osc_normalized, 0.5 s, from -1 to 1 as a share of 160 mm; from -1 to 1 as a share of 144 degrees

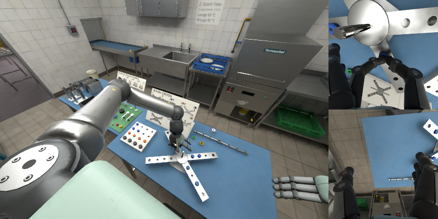R 396 -323 335, 0 0 -100, 0 100 0, 126, tips 0 -75 145, 23 74 147, 0 74 147, -23 74 147. L 485 153 90, 4 -7 -100, -43 90 -8, 0, tips 0 13 143, 23 -90 139, 0 -1 141, -23 -90 138. Base. Head 30 43. Camera 125 41 786, 63 37 -69, 50 -86 0

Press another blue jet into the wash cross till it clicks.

[0.000, -0.004, -0.001, 0.000, 0.000, 0.000, -1.00, 0.000, 0.000, 0.000, 0.000, 0.000, 0.000, 0.000, 0.000, 0.000, 0.000, 0.000, 0.000, 0.017, 0.179, 0.272, 0.000, 0.000, 0.000, 0.46, 0.000, 0.087, 0.014, 0.000, -0.069, -0.051, 0.000, -0.131, 0.023, 0.000, -0.069, -0.051, 0.000, 0.000, 0.000, 0.000, 0.000]
